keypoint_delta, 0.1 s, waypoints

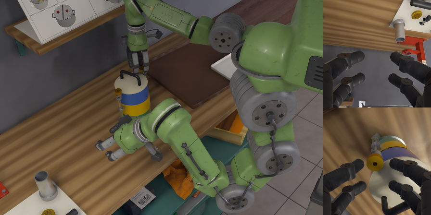R -135 799 1111, -7 100 -2, 32 0 -95, 35, tips 19 -25 147, 18 25 146, -18 25 146, -18 -25 146. L -175 721 676, -63 67 41, -54 0 -84, 35, tips 18 26 147, 18 -26 146, -18 -26 146, -18 26 146. Base. Camera 997, -4 67 74, 100 6 0

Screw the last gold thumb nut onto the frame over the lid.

R501499498485500492518500499t500500500i500500500m500499500r500500500 L500500500498500497503500505t500501500i500500501m500500501r500500501
